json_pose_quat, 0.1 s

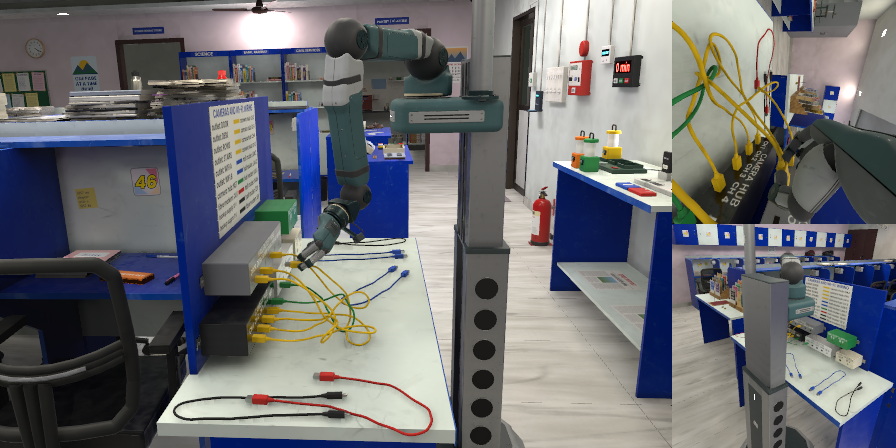R 374 405 154, 76 17 -63, -15 99 8, 3, tips 17 33 106, 20 58 108, 7 45 63. Base. Camera 170 1575 546, 9 -97 -24, -100 -9 -3
{"arm": {"position": [0.374, 0.405, 0.154], "rotation": [0.426, -0.053, 0.900, 0.067], "gripper": 0.003, "thumb": [0.017, 0.033, 0.106], "index": [0.020, 0.058, 0.108], "middle": [0.007, 0.045, 0.063]}, "base": [0.000, 0.000, 0.000]}

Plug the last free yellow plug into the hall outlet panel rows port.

{"arm": {"position": [0.376, 0.405, 0.153], "rotation": [0.427, -0.049, 0.900, 0.070], "gripper": 0.000, "thumb": [0.020, 0.042, 0.101], "index": [0.021, 0.047, 0.101], "middle": [0.007, 0.045, 0.062]}}
